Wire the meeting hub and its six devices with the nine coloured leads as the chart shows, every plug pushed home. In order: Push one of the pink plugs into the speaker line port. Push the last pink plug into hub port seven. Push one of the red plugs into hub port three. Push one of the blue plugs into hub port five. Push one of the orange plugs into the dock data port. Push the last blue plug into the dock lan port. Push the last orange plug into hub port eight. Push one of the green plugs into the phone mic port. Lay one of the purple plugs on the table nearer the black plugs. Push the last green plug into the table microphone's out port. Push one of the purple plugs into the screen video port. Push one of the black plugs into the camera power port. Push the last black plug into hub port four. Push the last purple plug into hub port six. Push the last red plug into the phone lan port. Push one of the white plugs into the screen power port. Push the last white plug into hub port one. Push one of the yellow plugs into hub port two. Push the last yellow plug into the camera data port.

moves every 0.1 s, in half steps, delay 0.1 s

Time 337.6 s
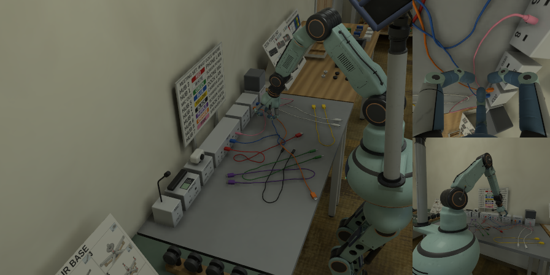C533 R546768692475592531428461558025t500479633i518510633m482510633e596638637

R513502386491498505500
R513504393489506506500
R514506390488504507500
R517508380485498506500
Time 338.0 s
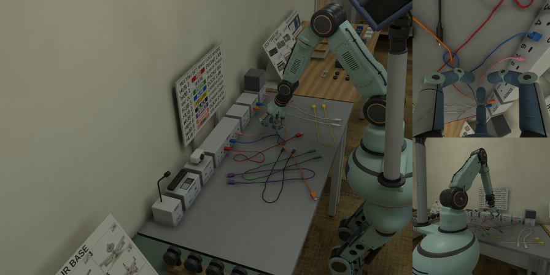C533 R549768668471592525430462561025t500479633i518510633m482510633e598632628

R519508375486486503500
R521510379488468502500
R522512387492454501500
R522514398493448498500
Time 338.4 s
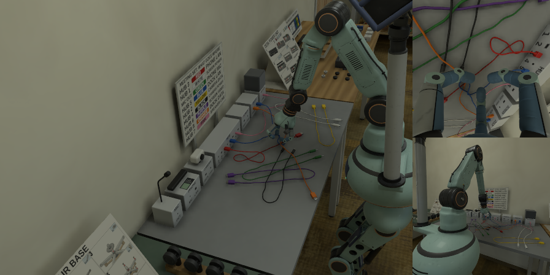C533 R553769643465593511420464548025t500479633i518510633m482510633e599629620

R523514408490444497500
R523514414489444498500
R524516416487444499500
R524516416486444497500
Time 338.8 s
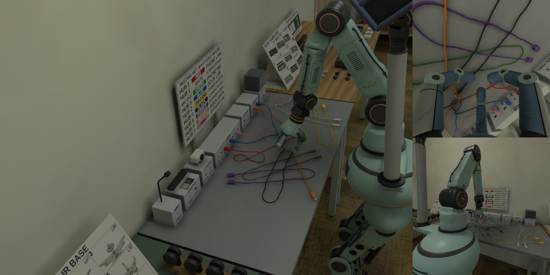C533 R558772623466594491406468514025t500479633i518510633m482510633e597629618

R526516420486444497500
R525516424483442496500
R525518429483442494500
R524520433485444493500
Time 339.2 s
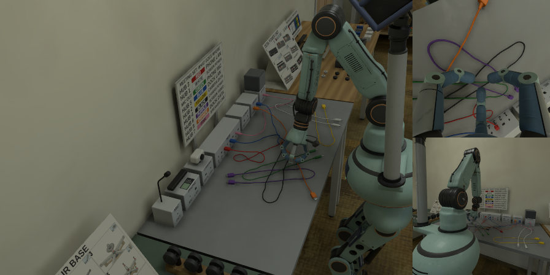C533 R564775605478593469407471477025t500479633i518510633m482510633e593632618

R525520435485444493500
R526520439486442490500
R525520448488446490500
R524520455490450491500
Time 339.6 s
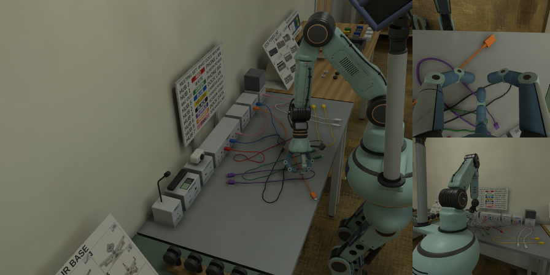C533 R571779591501589455422472444025t500479633i518510633m482510633e584638616

R521520460493456492500
R520520467493462492500
R516518475495472493500
R516518479497480493500
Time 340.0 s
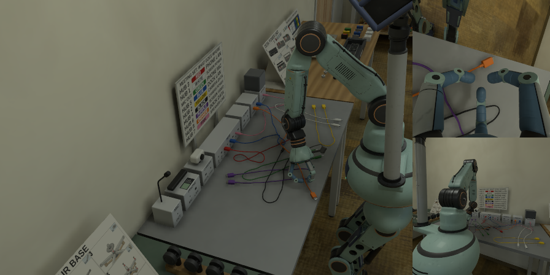C533 R576784584519587454439474425025t500479633i518510633m482510633e577643611

R511516485498488494500
R505510492
R501504497
R502502499500500500500
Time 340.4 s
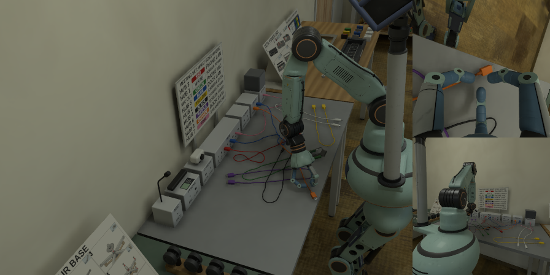C533 R577786582523586454443474422025t500479633i518510633m482510633e574646610

hold
hold
R502504499
R505510496
R510514492500498500500
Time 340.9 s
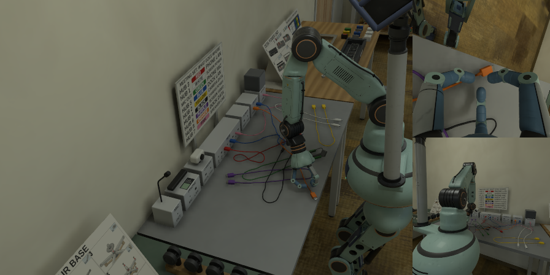C533 R578787581524586454443474422025t500479633i518510633m482510633e573647610

R511518489
R509520490
R506518493
R503516497
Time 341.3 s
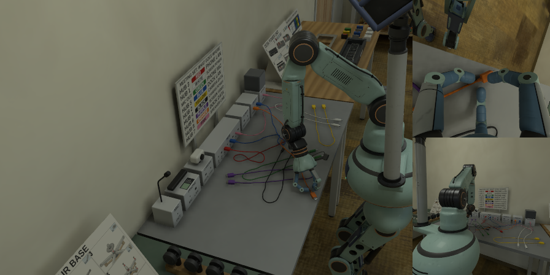C533 R580791579524586455443474422025t500479633i518510633m482510633e570651609

R502512499t500505500i496497500m504498500
R500510500
Ri496497500m504498500
R500506500498500501500t500504500i495498500m504497500
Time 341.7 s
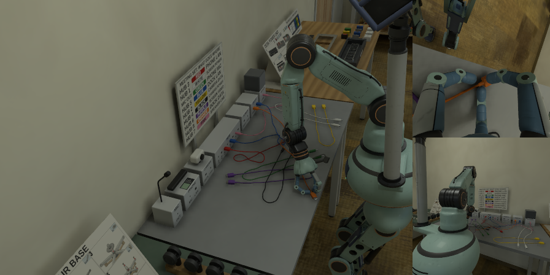C533 R580793579524586455443475422017t500484632i515508633m486509632e569652609

Ri499500500
Rt500504500m499499500
Rt500504500m499500500
R499506498t500504500i499500500
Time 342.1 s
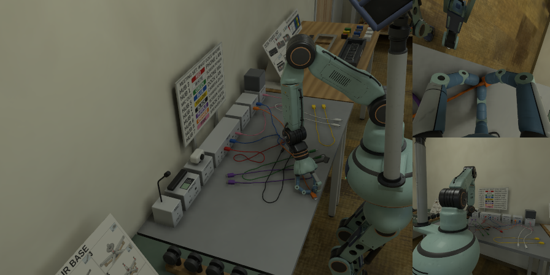C533 R580793579524585454444474422013t500488632i515508632m488508632e569653610

Rt500504500
Rt500504501
R500502500t500504501i500501501
R500496500t500500499i498499499m501499499
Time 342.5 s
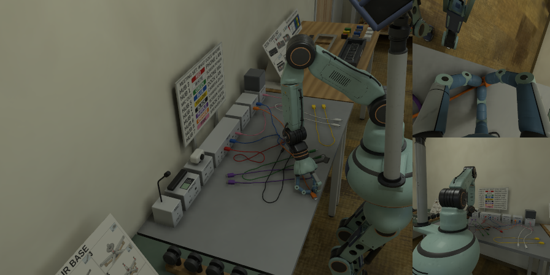C533 R580793579524585454443473422010t500493633i515508632m488508632e569653610

R500490500t500501497i495498497m504497497
R500482500t500503497i494497497m506496497
R500480500i495497498
R500478500t500504498i496498499m505496498
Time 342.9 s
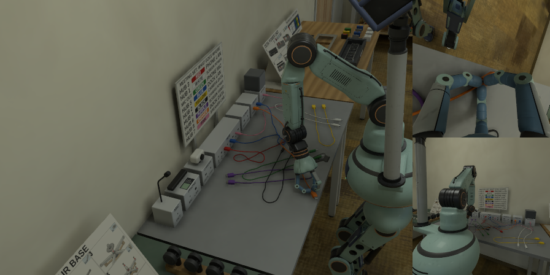C533 R580790579524586454443474422005t500493632i510506630m489507631e571650609

R500478500t500505497i497498498m506495496
R500482500i498499499m505496497
R500486500i498499499m506495496
R500490500t500506496i496498498m507494495
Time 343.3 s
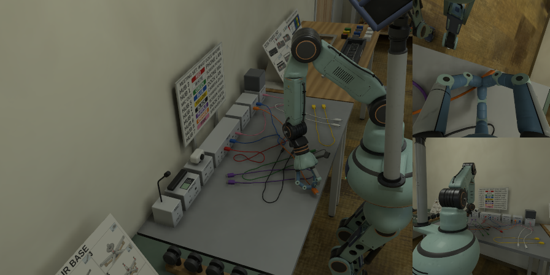C533 R580786579524586454443474422003t500494632i508505629m490508632e574646609

R500494500t500507495i495497497m508493494
R499496498
Rm508493494
R500500500
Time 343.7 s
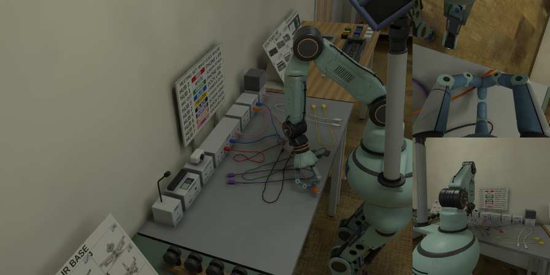C533 R580785579524585454443474422002t500494632i508505630m490507632e575645608

hold
hold
R500492500501500502500
R499482498501498504500
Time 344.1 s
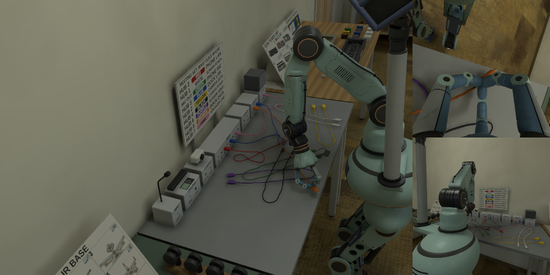C533 R580785579524586454443474422002t500494632i508505630m490507632e576644608

R497470497500498506500
R493458494502498510500
R488446492502496516500
R481434490503494520500
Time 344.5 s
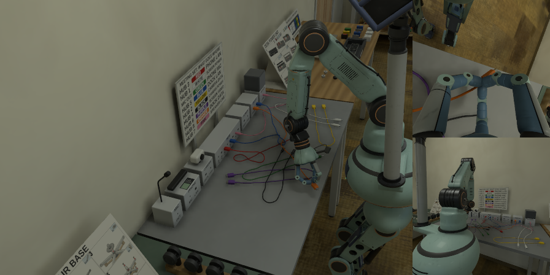C533 R579777578519588455447471421002t500494632i508505630m490507632e585635606

R472422493503496525500
R462412501502502529500
R456410512502518529500
R449416523502532527500t500508495i494497496m509493493
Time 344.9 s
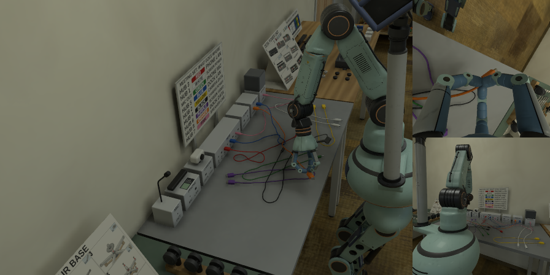C533 R571759578501591458453463420002t500494632i508505630m490507632e607621602

R449428534498544524500t500509494i493496495m510492492
R452440542496552517500t500510493i492495494m512491491
R454454547492556512500t500511492i491494493m513490490
R455464551491558510500
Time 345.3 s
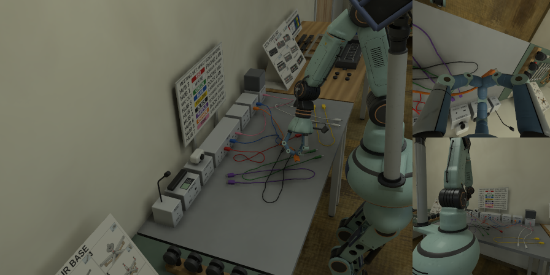C533 R560744586473588461435454440002t500494633i507505630m491508632e623615601

R457472557489560506500
R460476558487560505500
R461484562486558503500
R464490563486556503500
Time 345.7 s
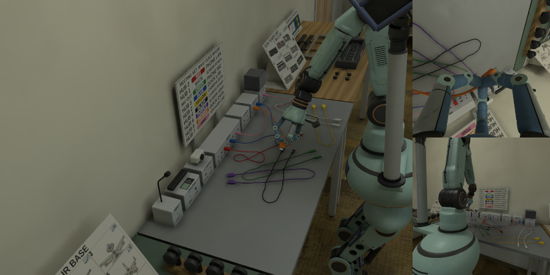C533 R550738598454583470418447478001t500495633i507505630m491508633e626615602

R465494566485556501500
R465498571483558500500
R467504572483556500500
R467510577483558500500
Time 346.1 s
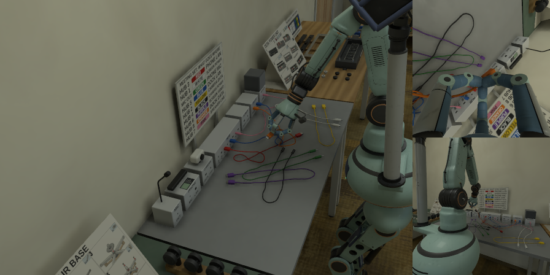C533 R542737614443580481418446520001t500495633i507505630m491508633e622616605

R469514578483556500500
R470518580483556500500
R471526583483554500500
R473532587483554500500
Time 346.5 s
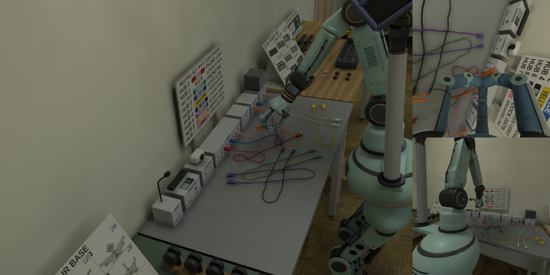C533 R536741631438579495435452559001t500495633i507505630m491508633e613620611

R474540591482554498500
R475546593482552498500
R476554596485550499500
R480560599487548500500
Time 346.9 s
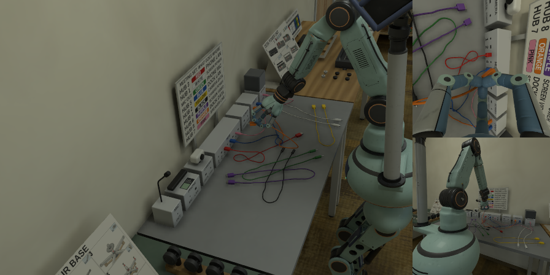C533 R530750651440580508462464585001t500495633i507505630m491508633e602627622

R481570599489540500500
R486576595493532498500
R490576587495522498500
R492572576499514496500
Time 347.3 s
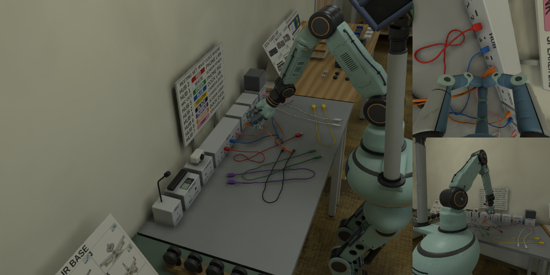C533 R527764670444581516486471595001t500495633i507505630m491508633e594637632

R495564560501508497500
R494556547501506497500
R491542533
R492530524
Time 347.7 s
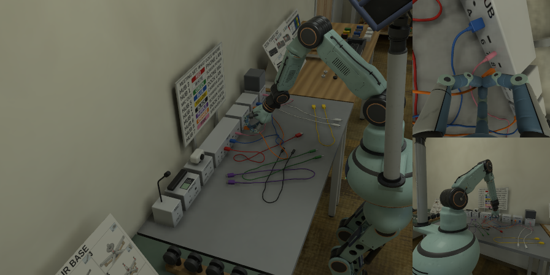C533 R526779685447583520493472596001t500495633i507505630m491508633e587651644

R493518515t500510493i492495494m510491490
R494508507t500508495i494496496m509492493
hold
Rt500508494
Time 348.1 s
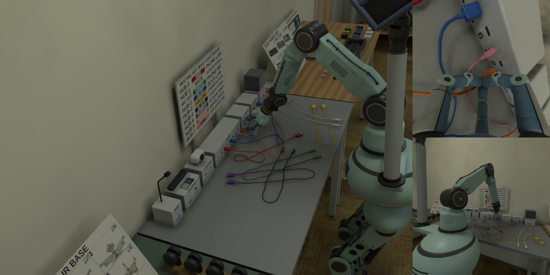C533 R524782687447582520493472596001t500495633i507505630m491508633e586654646

R500498500501502502500t500509494m509491492
hold
R500500500500500500500
hold
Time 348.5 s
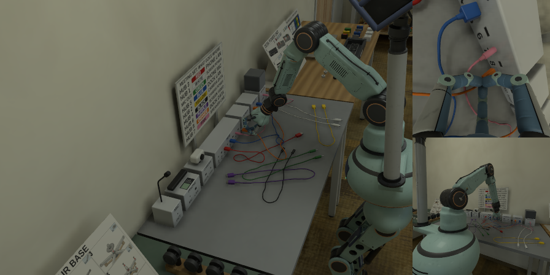C533 R524782687447582521494472596001t500495633i507505631m491508633e586654646

hold
R496500500
R492502501501498502500
R490502502503498501500
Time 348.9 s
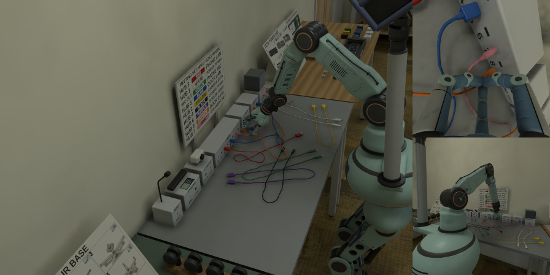C533 R524782687447582521493472596001t500495633i507505631m491508633e586655646

R490502502503500501500
R490500502501500502500
R493500503
R491500504
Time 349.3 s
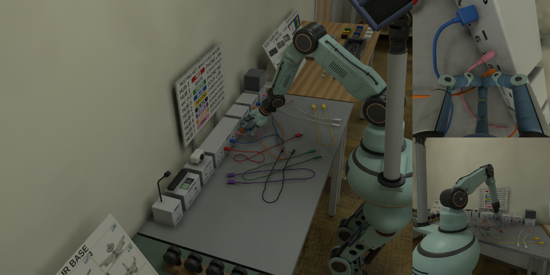C533 R521783688445581521493471595001t500495633i507505631m491508633e585655646

R489500504
R493500503
Rt500510493i492495494m511491491
Rt500511492i491494493m512490489
